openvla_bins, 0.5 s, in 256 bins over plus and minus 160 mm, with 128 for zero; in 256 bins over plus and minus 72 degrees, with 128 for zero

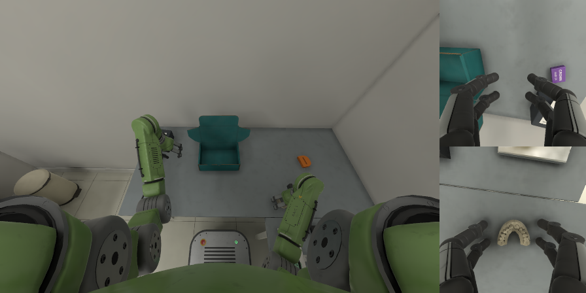R 332 290 752, 0 58 82, -99 11 -8, 84, tips 18 -50 146, 18 50 147, -18 50 147, -18 -50 147. L -248 37 781, 13 45 88, -99 8 11, 48, tips 18 32 147, 18 -32 146, -18 -32 146, -18 32 146. Base. Head 0 55. Camera 798, 0 -57 -82

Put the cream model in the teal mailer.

128 129 128 128 128 128 120 128 138 128 128 117 128 128 117 128 128 138 128 128 128 128 128 128 128 97 128 128 128 128 128 128 128 128 128 128 128 128 128 128 128 128 128
